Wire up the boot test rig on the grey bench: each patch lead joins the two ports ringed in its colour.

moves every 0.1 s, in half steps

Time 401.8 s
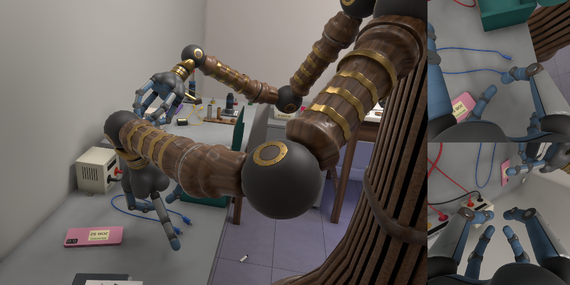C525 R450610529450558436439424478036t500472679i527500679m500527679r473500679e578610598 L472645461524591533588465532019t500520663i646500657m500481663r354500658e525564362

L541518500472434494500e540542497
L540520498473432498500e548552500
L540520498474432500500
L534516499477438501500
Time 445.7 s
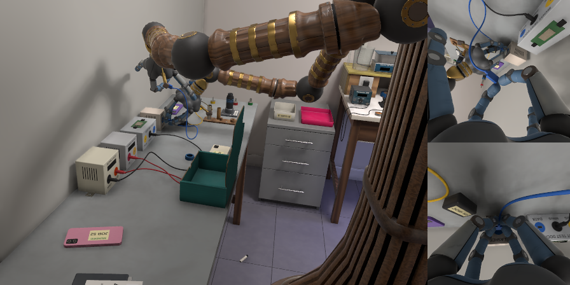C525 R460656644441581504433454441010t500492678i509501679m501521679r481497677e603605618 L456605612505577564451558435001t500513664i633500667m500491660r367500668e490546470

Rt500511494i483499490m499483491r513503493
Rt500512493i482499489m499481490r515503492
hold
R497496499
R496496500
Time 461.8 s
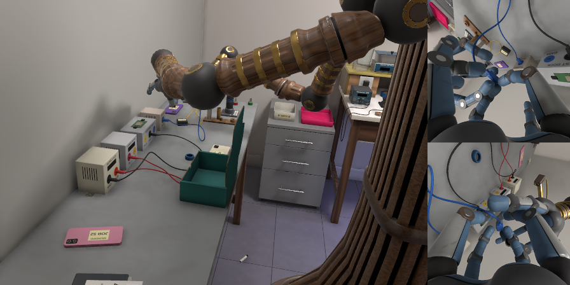C525 R479617616440547435437422501037t500472679i527501679m499529679r472500679e607611608 L468617617511564576491577437000t500511664i617501676m498493660r384500677e496563466

Ri501499501
hold
Rm499506502 Li499499501m504507496r501500500
Ri501499500m500505502
hold
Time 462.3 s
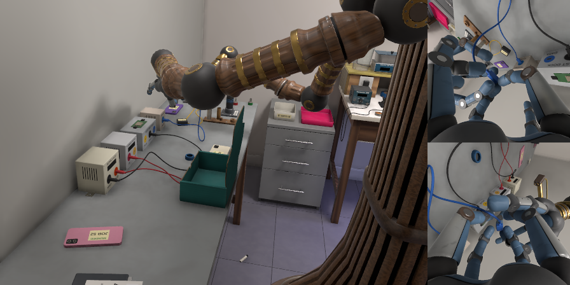C525 R479617616440547435437422502037t500472679i527500679m500529680r472500679e607611608 L468617617511564576491577437000t500511664i617501676m499493659r385500677e496563466

R498498496502498499500
R498496496500492494500
R500494496499488492500m499505501
Ri502499501
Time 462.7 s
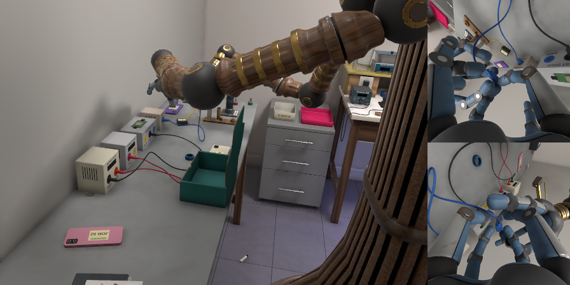C525 R479617616445548431435424499036t500472679i527500679m500528680r472500679e605609612 L468617617511564576492577437000t500511664i617500677m499493659r385500677e496563466

R498496496501498497500
R500496496
Rm498505501
hold
Ri501500500
Rt500506500i495500500m499497501r506500500 Lt499491491m504506497
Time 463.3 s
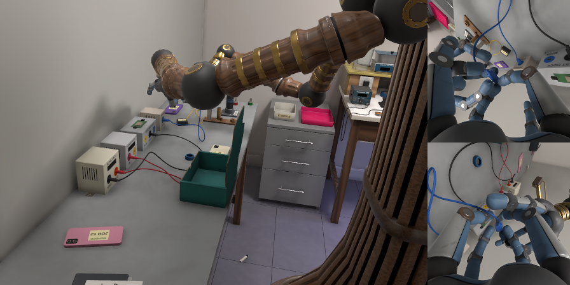C525 R479617616446548431435424499035t500472679i528499679m501527678r472500679e605608613 L468617617511564576492577437000t500511664i617500677m499493659r385500677e496563466

R498498496m499496501
R500500494t500506500i494500500r506500500
R500500496t500506500i494501500m499495500r506500500
Rt500506500i494501500m499494500r501500500
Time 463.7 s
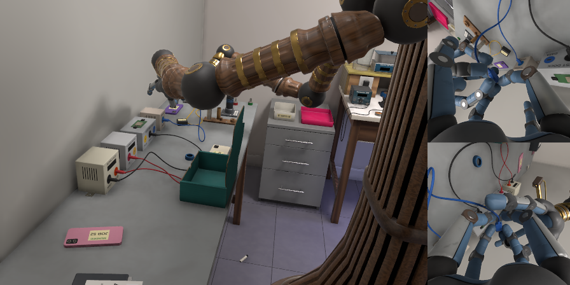C525 R479617615446548431435424498023t500479679i522500679m501522679r477499680e605608613 L468618617511564576492577436000t500511663i616500677m500493659r385500677e496563466

R499496498t500506499i494500499m499499499r500501499
Rt500506499i493500499m498501499
R497498499t500504499i494500499
Rt500500499i495500500
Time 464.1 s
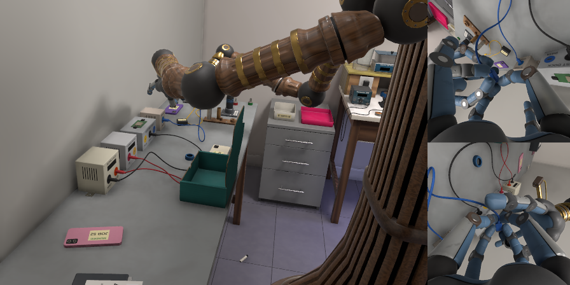C525 R478617615446549431434425498017t500485679i515500679m502521679r477499679e605608613 L468617618511564576491577436000t500511663i616500677m500493659r385500677e496563466

Rt500499500i494500500
Ri494500500
Ri493500499
Rt500503498i493500496m498497499r505501498
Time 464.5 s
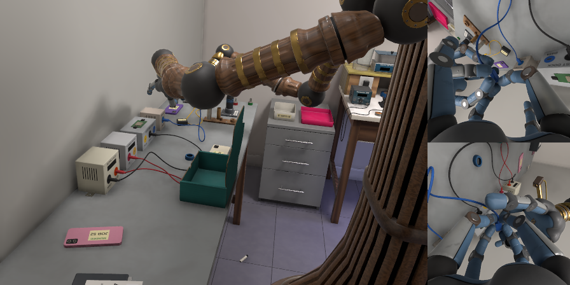C525 R478617615446549431434425498018t500483679i512500681m502521678r477499679e604608613 L468617618511564576492577436000t500511663i616500677m500493659r385500677e496563466

Rt500509496i487500492m498490496r512501495
Rt500513493i481500487m498484492r518501491
Rt500513493i480500487m498484491r518501490
hold
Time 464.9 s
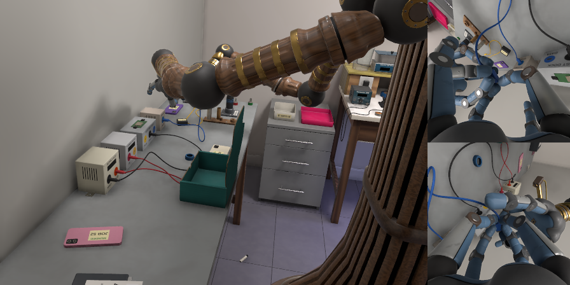C525 R478617615446549431434425498013t500486678i511501679m503518677r480499678e604608613 L468617618511564576491577436000t500511663i616500677m501493659r385500677e496563466

Rt500496500i503500501r513501493
Rm498488494
Rt500496500i503500501
Rt500495500i503502500m496491495r512503494
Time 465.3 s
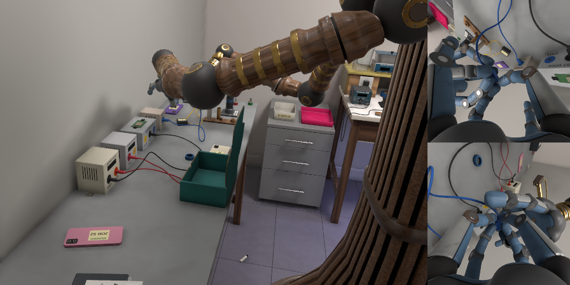C525 R478617616446549431434425498015t500481679i515499681m505515676r482497677e604608613 L468618618511564576491577436000t500511663i616500677m501493659r385500677e496563466

Rt500495500i503503501m495492496r510504495 Lm501505498
Rt500497500i503505501
Ri503501500
Rt500501500i503499500
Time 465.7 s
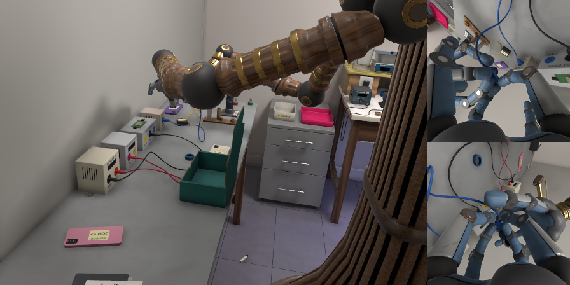C525 R478617616446549431434424498019t500477679i518502681m505515676r482496677e604608613 L468618617511564576491577436000t500511663i616500677m501493659r385500677e496563466

hold
Ri500499499
hold
Rr507503496
hold
Rm497496498r504502498
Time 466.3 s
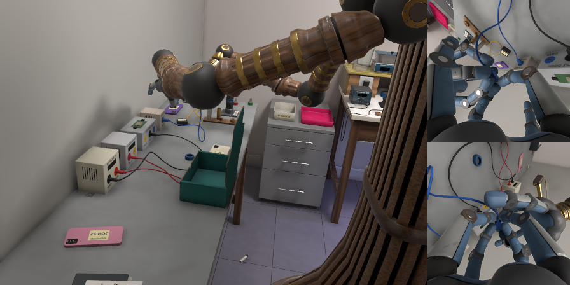C525 R478617616446549431434425498017t500478679i518501680m505515676r482496677e604608613 L468618618511564576491577436000t500511663i616500677m501493659r385500677e496563466

Rm500501500r501500500
Rt500499500i501500500r499500500 Lt500491492m500505498
Rt500498500i502500500m500502500r499501500
Rt500497500i503500500m500503500r498501499
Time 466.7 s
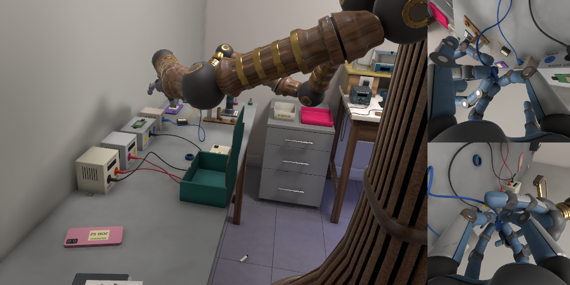C525 R478617616446549431434425498019t500477679i519501680m505516676r480496678e604608613 L468618618511564576491577436000t500511663i616500677m501493659r385500677e496563466

Rt500496500i504500500m500504500r498501499
Rt500496500i509500499m497510501r494502500
Rt500498500m495512502r494503501
Ri505499499m494514503
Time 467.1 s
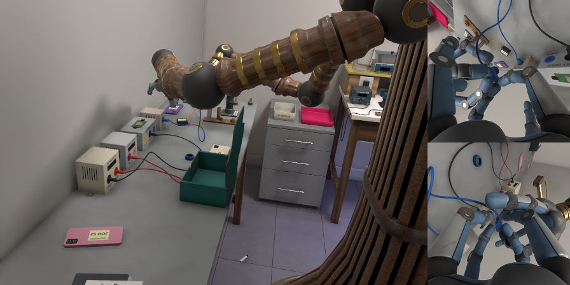C525 R478617615446549431434425498028t500473679i526501679m504520675r475498678e604608613 L468617618511564576492577436000t500511663i616500677m500493660r385500677e496563466

Ri502499500m494514504
Rm494514505r499501501
Rm494514505
Rm494514505
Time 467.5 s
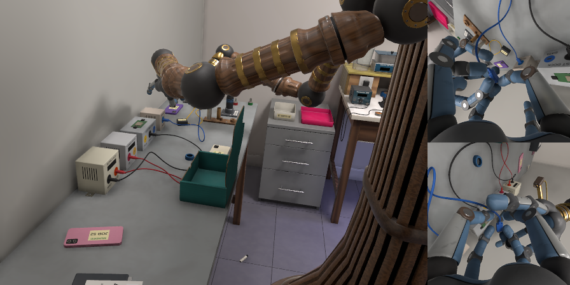C525 R478617615446549431434425498032t500473679i527501679m502524676r473500679e604608613 L468617618511564576492577436000t500511663i616500677m499493660r385500677e496563466

Rm493514505
Ri501498501m493514506
Rm493514506
R499496498503498501500t500502499i498499499m497504501r503500499
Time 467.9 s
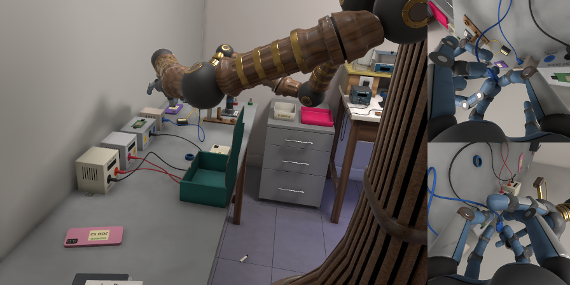C525 R478617615446549431434425498034t500473679i527501679m501527679r473500679e605608613 L468617618511564576492577436000t500510663i617500677m499493660r385500677e496563466

R500496496508498503500t500505498i493499497m499496498r507500497
R500498496511496506500t500501500i500499500m499500500r501500500
R502500495511496506500t500499501m499503502
R502500495509498505500i504499502m499505503r497501502 L506498498
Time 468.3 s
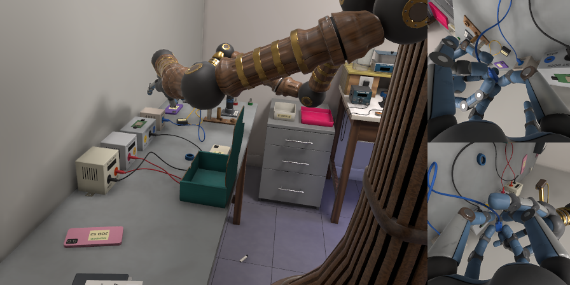C525 R478617615446551433437422492029t500475678i524501678m501523678r476500678e605608613 L468618617511564576491577436000t500510663i616501677m500493660r385500677e496563466

R500500496505498502500
Ri503498501m499505502r499500500
Ri503498501
hold
Ri502497501m498505502
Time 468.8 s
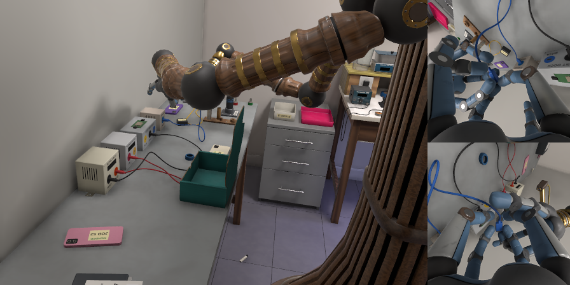C525 R478617615446552434438422490031t500474679i526501679m501525679r474500679e605608613 L468618617511564576491577437000t500510663i617501676m500493660r385500677e496564466

Ri502497501m498506502
Li503499498m501506497
Li504499498
Li504499497
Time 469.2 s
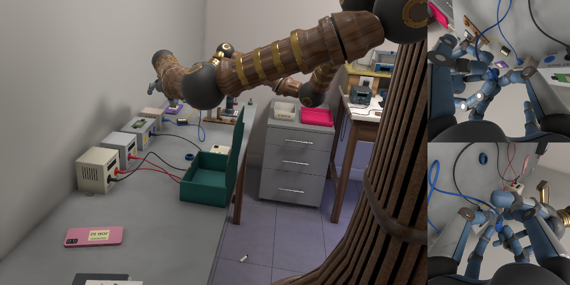C525 R478617615446552434438422490032t500474679i527500679m500526679r474500679e605608613 L468618617511564576491577437000t500510663i620501675m500493660r385500677e496564465

Ri501497500m498506501 Li505499497
Lt500492493i504499497
Li506499497
Ri500499500 Li506499497m502506497
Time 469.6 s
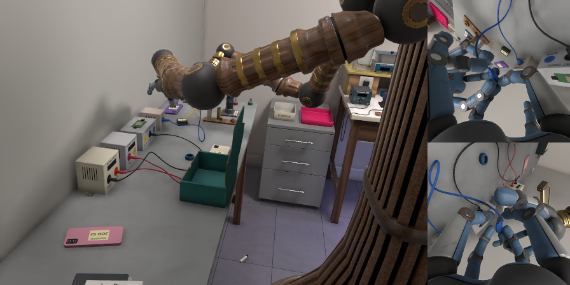C525 R478617615446552434438422490034t500474679i528498679m500527679r474500679e605608612 L468617617511564576491577437000t500511663i626501671m500493660r385500677e496563466

Ri500501500 Li506499496
Ri499501500m499504502
Ri499502499
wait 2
Rm499503501
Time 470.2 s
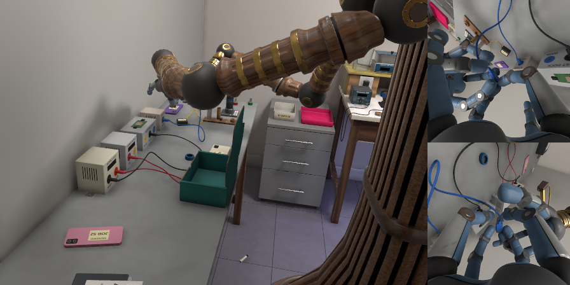C525 R478617615445551434439422490034t500474679i526500678m500527679r474500679e605608612 L468617617511564576492577436000t500511663i631500668m500493660r385500677e496563466

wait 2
Rm499502501
R500498496501502502500
R501498493501506502500
R501498491501512502500
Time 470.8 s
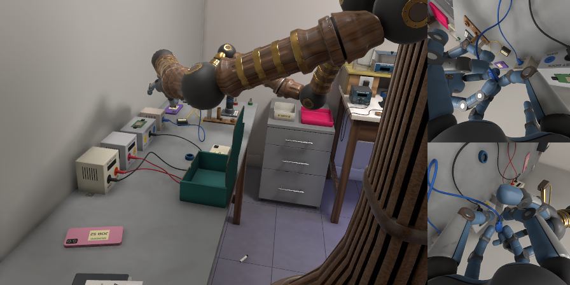C525 R478617615442551436439421492034t500474679i526500678m500527679r474500679e606610610 L468617617511564576492577436000t500511663i631500668m500493660r385500677e496563466

R501498491502514504500m499502500
R501498493502512504500
R501498493501508502500
Ri500500501
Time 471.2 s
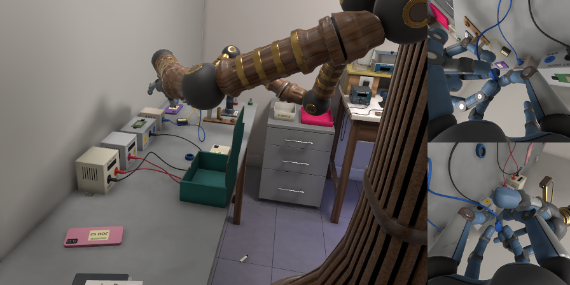C525 R478617614437550441441420496033t500474679i526500678m500527679r474500679e608613604 L468617617511564576491577437000t500511663i631501667m500493660r385500677e496563466

R500500496500502500500m500502501
hold
Ri501501500
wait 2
Rm500497500r503500500
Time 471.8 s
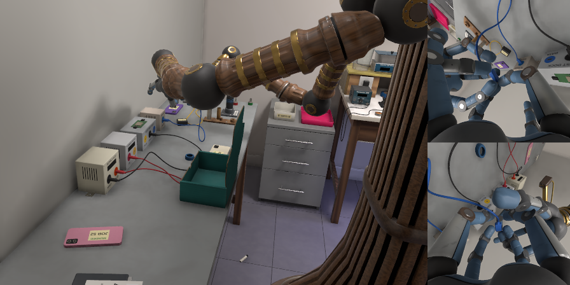C525 R478618614436549441441419497034t500474679i526501679m500527679r474500679e608614603 L468618617511564576491577437000t500511663i631501667m500493660r385500677e496563466

hold
Rm500497500r503500500
Rm499497500r503500500
Rm499497500r503501500
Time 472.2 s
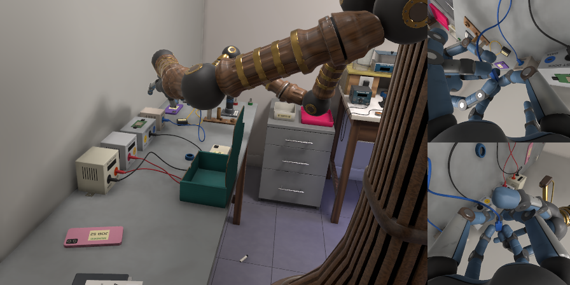C525 R478618614436549441441420497030t500474679i526501679m500524679r476499679e608614603 L469618617511564576491577437000t500511663i631501667m501493660r385500677e496563466

Rm499496500r503501500
Rm499496499r503502500
Rm499496499r503503500
Rm498495498r504503499
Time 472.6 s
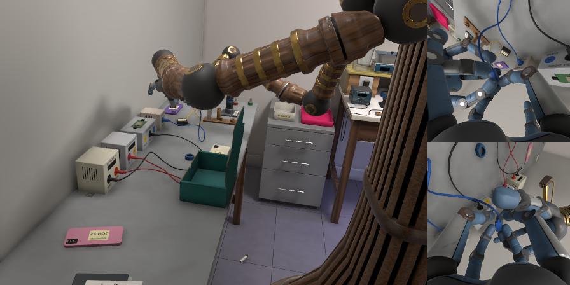C525 R478618614436549441441420497029t500474679i526501679m501522680r477499680e608614603 L469618617511564576491577437000t500510663i631501667m501493660r385500677e496563466

Rm498494498r505504499
Rm497493497r507504497
Rr508505496
hold
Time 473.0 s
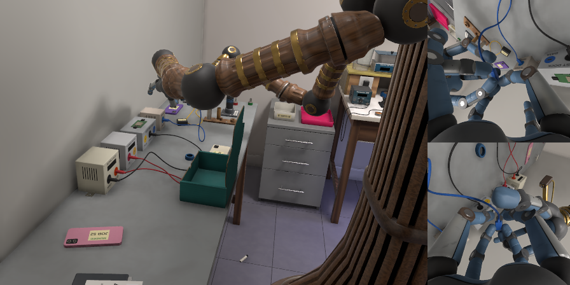C525 R478618614436549441441420497028t500474679i526501679m501521680r478499680e608614603 L469618617511564576491577437000t500510663i631501667m502493660r385500677e496563466

R503496497
hold
R502494499
R503492503
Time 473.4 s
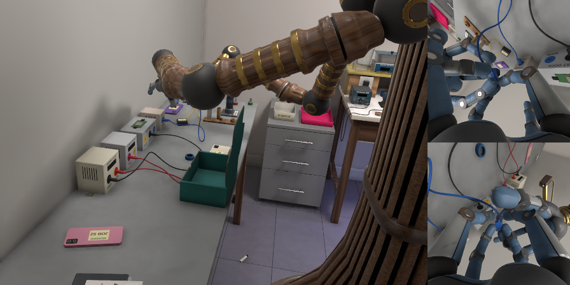C525 R478617615436550441441420496028t500474679i526501679m501521680r479499680e608613604 L469617617511564576491577437000t500510663i631500667m502493660r385500677e496563466

hold
R504494500
hold
hold
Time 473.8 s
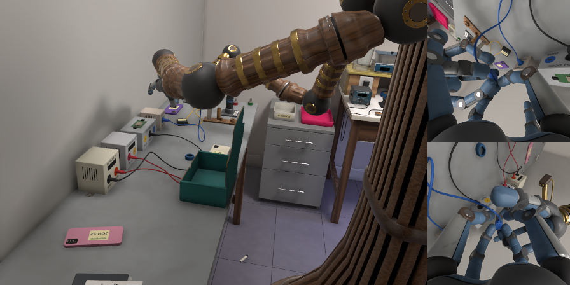C525 R478617615436550441441420496028t500474679i527501679m501521680r479499680e608613604 L469617618511564576491577436000t500510663i631500667m501493660r385500677e496563466

hold
R503494501
hold
R505492502
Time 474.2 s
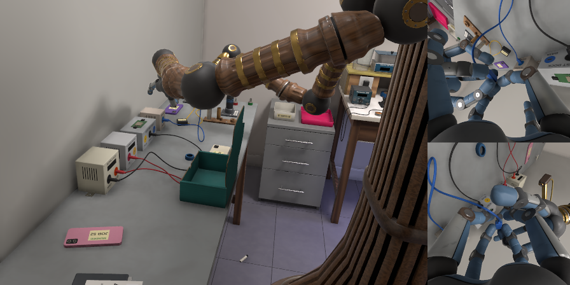C525 R478616616436550441440420496028t500474679i527501679m501521680r479499680e608613604 L468617618511564576491577436000t500510663i631500667m501493660r385500677e496563466

R505492502
hold
Li505500496
Lt500496497
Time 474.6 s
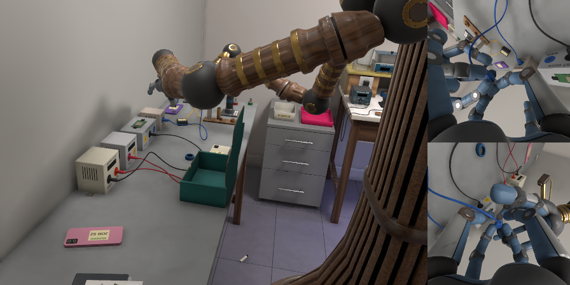C525 R479616616436550441441420496027t500474679i527501679m502520679r479499680e608613605 L468618618511564576491577436000t500506659i633500666m502493660r385500677e496563466

Lt500496496i505500496m500505497
Li506500496
hold
hold
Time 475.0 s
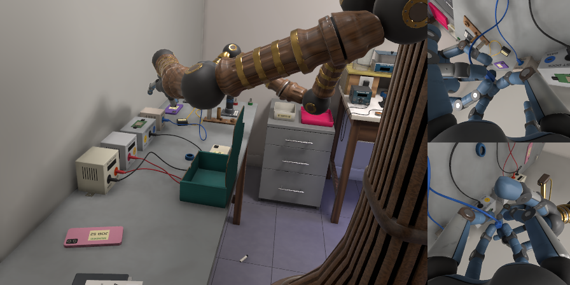C525 R479616616436550441441420496027t500474679i527501679m502520679r479499680e608613605 L468618618511564576491577436000t500506659i639500661m502493660r385500677e496563466

Li501500499
Rt500504501i497499500
Lm500503498
Rt500504501i497499500
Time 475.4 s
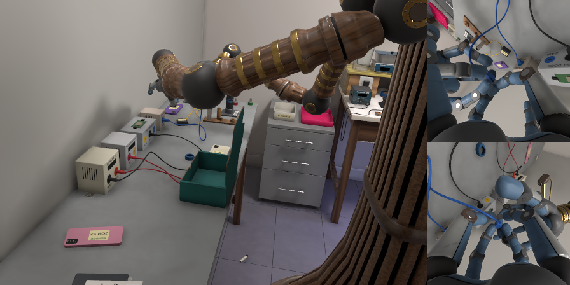C525 R479616616436550441441420496023t500477680i524500679m502520679r479499680e608613605 L468618618511564576491577436000t500506659i640500661m502493660r385500677e496563466

Rt500506500i497500500
Rt500505499i497500500
Ri497500500
hold
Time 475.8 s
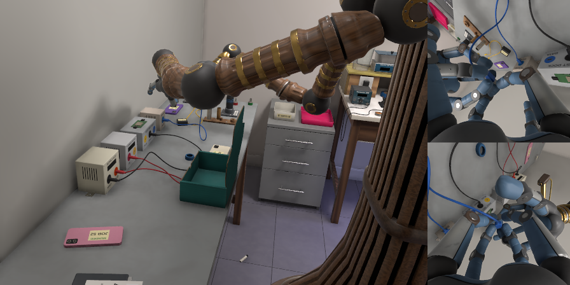C525 R479616616436550441441420496018t500482679i521500679m502520679r479499680e608613605 L468618618511564576491577436000t500506659i640500661m502493660r385500677e496563466

hold
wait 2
L498496494t500508504i506500497m498492503r469500480
L492492490t500514503m498484503e496490502
L484480478t500515504m498482503r475500483
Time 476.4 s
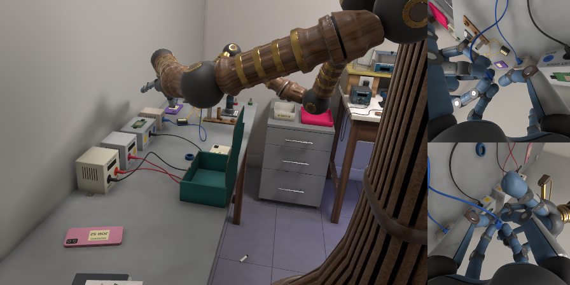C525 R479615616436550441441420496019t500482679i521500679m502520679r479499680e608613605 L467617616511564576491577436012t500516662i646500657m500484663r358500661e496562465

L484468466t500508501m500490501
L482462451501504502500m500498500
R500498496 L482464440502512504500m500503500
R492502497508502499500 L476474432502524510500t500499500e490494465
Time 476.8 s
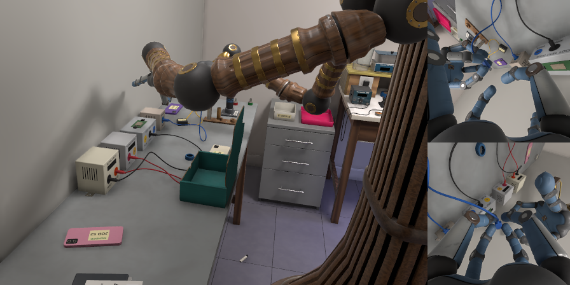C525 R478616616436550442441420496019t500482679i521500679m502520679r479499680e608613605 L462610605514564575485577438022t500520663i646500658m500479663r354500657e493561457

R482510494520504496500 L474486426502536516500m500502500e493494473
R472518490531504491500e490488522 L470492424503546518500m500502499e496494484
R462522487538506488500 L472496427503548518500e496492502
R460522488543506489500 L478496453505546517500e496484526
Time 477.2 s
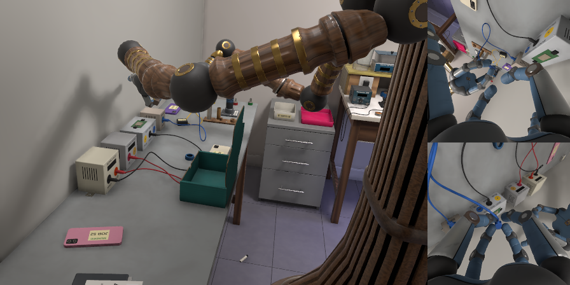C525 R471621615439567458435427479019t500482679i521500679m502520679r479499680e606611608 L456608590529565570456574449019t500520663i646500658m500481663r354500657e491560451

R460522488543506489500 L491496484504540516500e497476549
R460524488543508489500 L499496507503528512500
R459524489543508489500 L505496517500518506500
R460526488541506489500 L507500512500508504500
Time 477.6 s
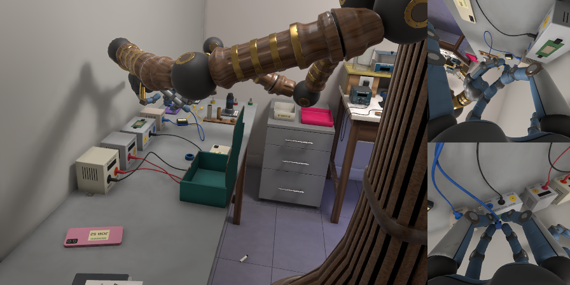C525 R462627614444582484427443461019t500482679i521500679m502520679r479500680e599608612 L456608592537566565442571461019t500520663i646500658m500481663r354500657e491556460

R463528489536506492500 L503498503499502503500
R470532491524504494500
R476534495512502497500
R485530500504502500500
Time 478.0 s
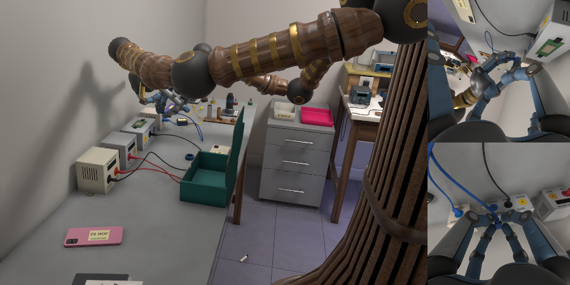C525 R455635614448585498424453455019t500482679i521500679m502520679r479500680e592606613 L456608592537567565441571461019t500520663i646500658m500481663r354500657e491555461

R492520501
R497508499
R499502498
hold
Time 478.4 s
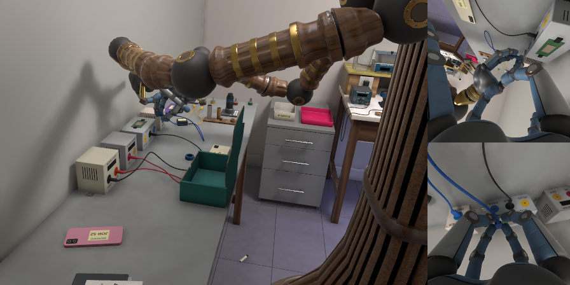C525 R454638614447585498424452456019t500482679i521500679m502520679r479500680e592606612 L456608592537567565441571461019t500520663i646500658m500481663r354500657e491555461

hold
hold
hold
R504514500503500501500
R505534502503500503500e511508489
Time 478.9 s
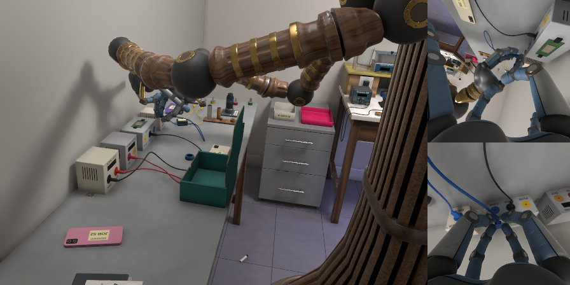C525 R454640615447585499425452455019t500482679i521500679m502520679r479500680e592607612 L456608592537567565441571461019t500520663i646500658m500481663r354500657e491555461

R504550500502500506500e516514480
R504558498500500506500
R501556497
R498546496502500504500
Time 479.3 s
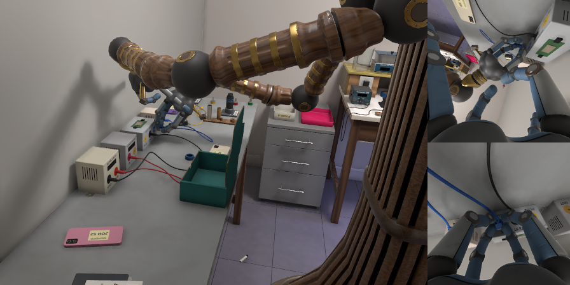C525 R454652615444583500426450455019t500482679i521500679m502520679r479500680e596611606 L456608592537567565441571461019t500520663i646500658m500481663r354500657e491555461

R499530498
R500516500
R500506500
R501502497
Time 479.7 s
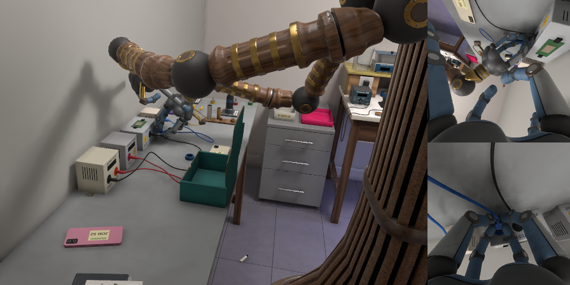C525 R454656615443582500427449455019t500482679i520500679m502520679r479500680e597612604 L456608592537567565441571461019t500520663i646500658m500481663r354500657e491555461

hold
hold
hold
R500496500498502501500
hold
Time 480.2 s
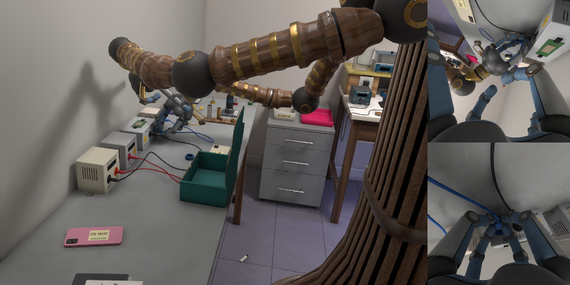C525 R453656615443582500426449456019t500482679i520500679m502520679r479500680e597612604 L456608592537567565441571461019t500520663i646500658m500481663r354500657e491555461

R497498499498500501500
R496498500
hold
R497498497
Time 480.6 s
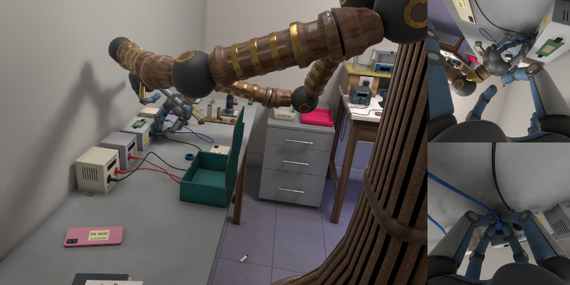C525 R453656615443582499426449456019t500482679i520499679m503520679r479499679e596612605 L456608592537567565441571461019t500520663i646500658m500481663r354500657e491555461

R497496497
R497494499
R497494499t500501500i497501500
R497496499t500502499
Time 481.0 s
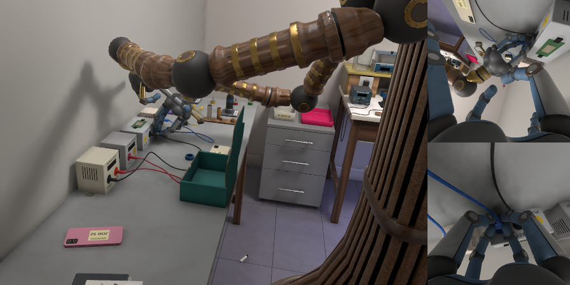C525 R452656616443582499426449456018t500482679i519499679m503519679r480499679e595611605 L456608592537567565441571461019t500520663i646500658m500481663r354500657e491555461

R496496500t500503499
R496494500t500504498m494496498
R495494498t500505498
R495496498t500506498i498501500
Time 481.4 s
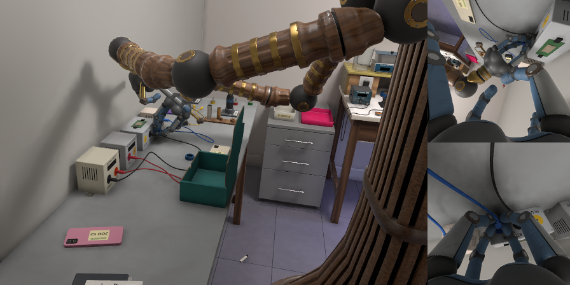C525 R452656616444583499426449456017t500482679i518499679m503519679r480499679e595611606 L456608592537567565441571461019t500520663i646500658m500481663r354500657e491555461

hold
hold
hold
R497496499502498506500
R499496498502496510500
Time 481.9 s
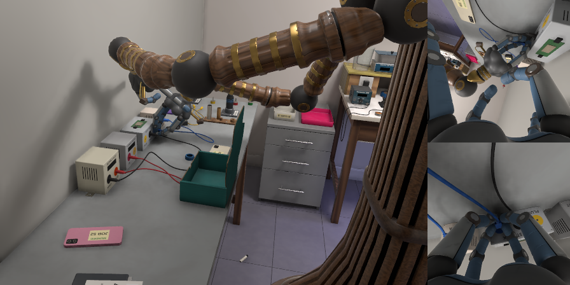C525 R451656616442581499428448455017t500483680i517500680m503519679r480499679e595611605 L456608592537567565441571461019t500520663i646500658m500481663r354500657e491555461

R499496498502496510500
R499496498503496512500
R499496498504496514500
R497496499501496513500
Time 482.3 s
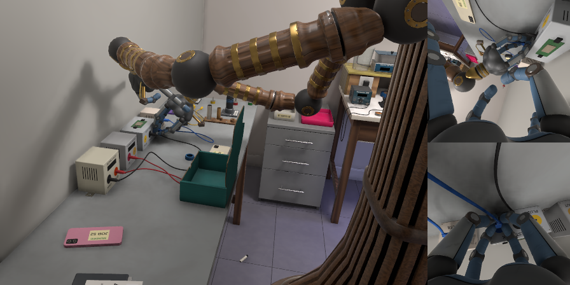C525 R451656616436577498433443452017t500483679i517501679m502520679r479499679e599613602 L456608592537567565441571461019t500520663i646500658m500481663r354500657e491555461

R496496500501496508500
hold
R497494497
R497494497
